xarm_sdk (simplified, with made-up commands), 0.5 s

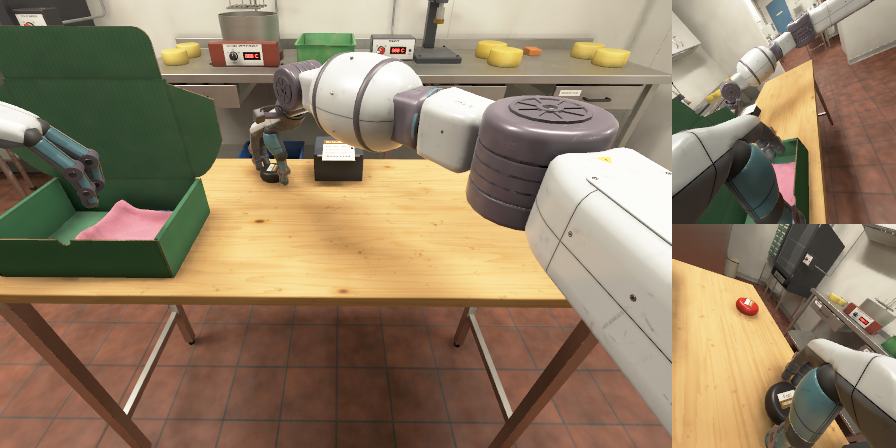R 1000 160 24, 0 1 -100, 75 66 1, 80, tips 21 8 153, 30 108 155, 6 108 155. L 635 404 166, 1 0 -100, -45 89 0, 95, tips 21 0 153, 30 -115 154, 6 -115 154. Base. Head 0 37. Camera 262 0 414, 80 0 -60, 0 -100 0
right.set_servo_cartesian([1000.0, 160.1, 23.9, 179.5, -0.2, 131.1])
right.set_gripper_position(571)
right.move_thumb(20.8, 7.8, 153.3)
right.move_index(29.8, 108.1, 154.9)
right.move_middle(5.7, 108.3, 154.6)
left.set_servo_cartesian([635.1, 404.2, 165.5, -179.9, 0.4, -153.5])
left.set_gripper_position(675)
left.move_thumb(21.3, -0.2, 153.1)
left.move_index(29.8, -115.1, 154.4)
left.move_middle(5.9, -115.2, 154.2)
base.move(0.0, 0.0, 0.0)
head.move(0.0, 37.2)

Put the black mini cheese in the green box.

right.set_servo_cartesian([1000.2, 160.0, 24.0, 179.5, -0.2, 131.1])
right.set_gripper_position(449)
right.move_thumb(21.0, 16.4, 153.3)
right.move_index(29.7, 100.1, 154.9)
right.move_middle(5.8, 97.7, 154.6)
left.set_servo_cartesian([635.2, 404.2, 165.5, -179.9, 0.4, -153.5])
left.set_gripper_position(674)
left.move_thumb(21.4, -1.0, 153.1)
left.move_index(29.8, -115.0, 154.3)
left.move_middle(6.0, -114.7, 154.2)
